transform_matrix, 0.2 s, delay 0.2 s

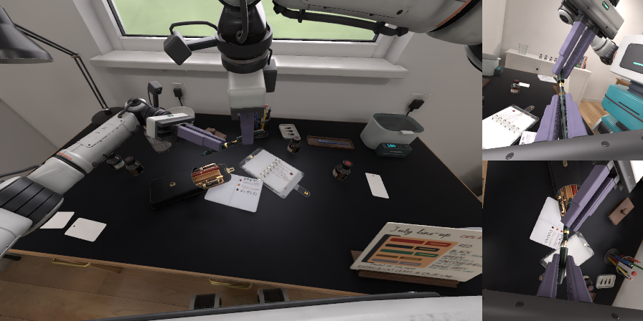R 437 -39 248, 22 -7 -97, 98 -4 22, 14. L 456 32 207, -48 -87 -10, -81 40 42, 12. Base. Camera 149 -5 483, 67 -4 -74, -7 -100 0
right matrix: 0.050 0.975 0.215 0.437 0.997 -0.035 -0.072 -0.039 -0.063 0.218 -0.974 0.248; gripper: 0.014
left matrix: 0.329 -0.815 -0.477 0.456 -0.280 0.399 -0.873 0.032 0.902 0.421 -0.097 0.207; gripper: 0.012
base: 0.000 0.000 0.000

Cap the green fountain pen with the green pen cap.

right matrix: 0.050 0.975 0.215 0.438 0.997 -0.036 -0.069 -0.031 -0.060 0.218 -0.974 0.243; gripper: 0.000
left gripper: 0.000
